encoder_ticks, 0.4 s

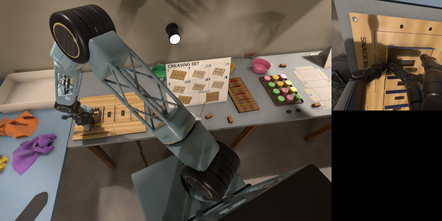R joints -26 53 14 99 -36 32 83, 638 383 46, 10 -8 -99, 95 -29 12, 0, tips 0 -12 175, 30 97 176, 0 8 177, -30 102 174. Torso joints 584. Base. Head -25 56. Camera 4 174 923, 50 -24 -83, -42 -91 0
1754,2647,2211,3173,1635,2415,2989,0,0,-12,175,30,97,176,0,8,177,-30,102,174,584,0,0,2048,1763,2689

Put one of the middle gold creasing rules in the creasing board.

1755,2646,2208,3181,1632,2397,2993,0,0,-2,171,30,96,176,0,-8,170,-30,107,170,584,0,0,2048,1763,2689
